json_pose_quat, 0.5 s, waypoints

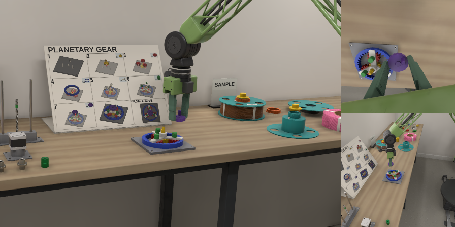R 913 -11 67, 0 0 -100, -15 -99 0, 45. Base. Camera -38 1381 521, 56 -79 -25, -81 -59 6
{"arm": {"position": [0.913, -0.011, 0.067], "rotation": [0.002, 0.997, -0.078, -0.001], "gripper": 0.045}, "base": [0.000, 0.000, 0.000]}

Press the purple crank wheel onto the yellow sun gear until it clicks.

{"arm": {"position": [0.906, 0.056, 0.085], "rotation": [0.000, 0.917, -0.399, 0.000], "gripper": 0.036}}
